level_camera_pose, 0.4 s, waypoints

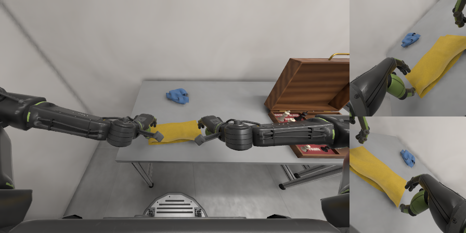R 135 458 301, -3 99 16, -20 -16 97, 47, tips 15 16 124, 24 78 126, 6 78 125, -10 40 66, -21 39 60. L -112 457 311, 2 99 15, -19 15 -97, 46, tips 15 -16 124, 23 -77 125, 6 -77 125, -10 -40 66, -21 -39 60. Base. Head 0 49. Camera 531, 0 75 66, 100 0 0
R534614325497599516480484597047t500500500i500500500m500500500r500500500l500500500 L472614328502599515481515403046t500500500i500500500m500500500r500500500l500500500 B500500500 E500500

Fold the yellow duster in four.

R532614325496599513454487588047t500499500 L473614332505599511459512410045i500499500m500499500
